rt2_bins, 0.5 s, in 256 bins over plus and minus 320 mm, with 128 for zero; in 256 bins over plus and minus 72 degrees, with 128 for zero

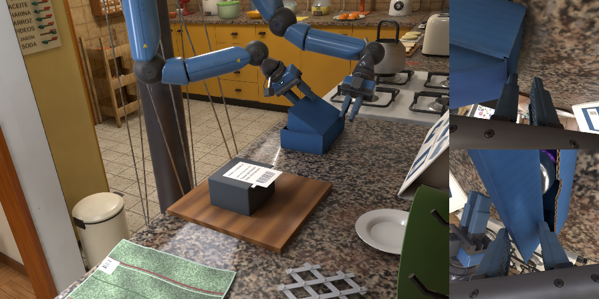R 435 70 109, 55 41 -73, -80 -1 -60, 40. L 567 77 69, -9 -69 -71, 99 1 -14, 19. Base. Camera 921 -1085 542, -52 74 -43, 83 55 -8

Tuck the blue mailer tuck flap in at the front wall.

0 122 128 122 129 135 128 156 128 128 128 128 128 128 203 128 128 128
